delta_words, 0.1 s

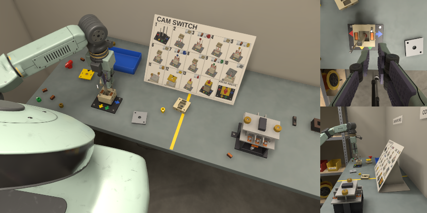R -188 725 655, 2 100 5, 95 0 -30, 15. Base. Camera 885, 2 80 59, 100 -2 0

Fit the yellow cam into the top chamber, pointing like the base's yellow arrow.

R right 34 up 21 near 5 cw 1 open 15
